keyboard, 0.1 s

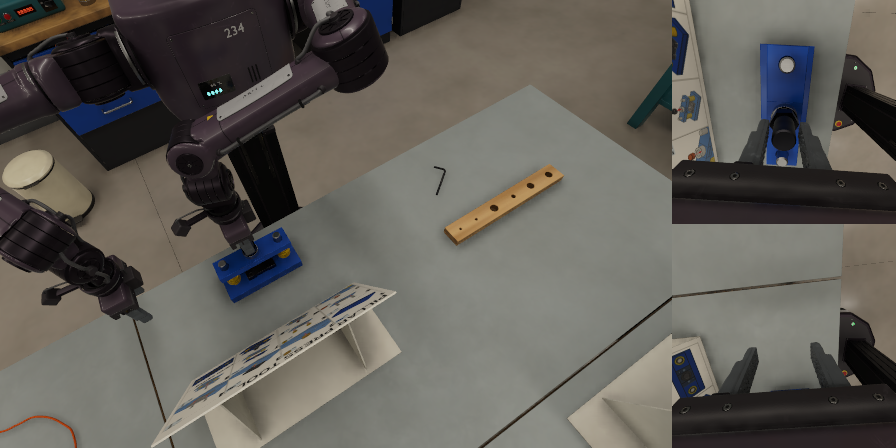R -480 733 278, 0 100 0, -50 0 86, 60. L -263 709 404, 1 100 -1, -47 1 88, 33. Base. Camera 856, -7 85 53, 100 9 0

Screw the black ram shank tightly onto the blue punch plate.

L> q12 x33
